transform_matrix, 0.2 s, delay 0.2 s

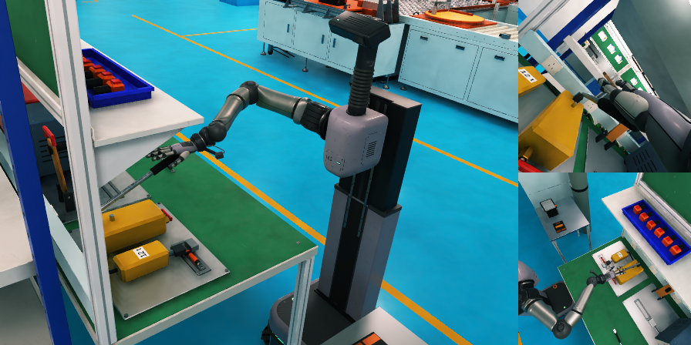R 605 -274 216, 50 -6 -86, 86 -10 51, 41, tips 58 74 73, 29 122 78, 5 132 82, -19 124 79. Camera 1219 910 956, -56 -67 -49, -79 61 7
matrix: 0.113 0.857 0.503 0.605 0.994 -0.096 -0.060 -0.274 -0.003 0.507 -0.862 0.216; gripper: 0.041; thumb: 0.058 0.074 0.073; index: 0.029 0.122 0.078; middle: 0.005 0.132 0.082; ring: -0.019 0.124 0.079

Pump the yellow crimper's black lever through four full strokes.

matrix: 0.112 0.855 0.506 0.600 0.994 -0.095 -0.060 -0.274 -0.003 0.510 -0.860 0.204; thumb: 0.057 0.074 0.073; index: 0.029 0.123 0.078; middle: 0.004 0.131 0.082
